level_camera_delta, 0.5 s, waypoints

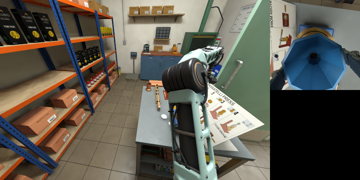R 387 371 477, 0 100 -1, -97 -1 -24, 115. Base. Head 12 33. Camera 1467, 0 55 84, 100 0 0

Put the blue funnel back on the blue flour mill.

R501513503500500499494 B500500500
